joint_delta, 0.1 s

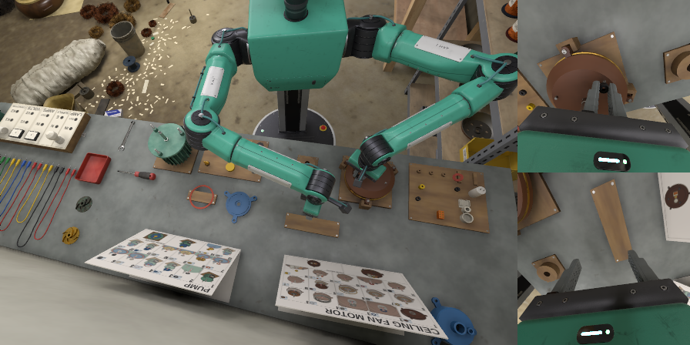R joints 101 8 -103 76 -77 81 -2, 633 46 934, 0 0 -100, 93 -36 0, 80. L joints 106 49 -112 116 -85 77 23, 513 222 900, -1 0 -100, -66 -75 0, 15. Torso joints 562. Base. Camera 864 -38 1810, -38 -11 -92, -2 99 -12

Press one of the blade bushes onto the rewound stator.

R500500500500500500500500 L497501499500496497500485 B500500500
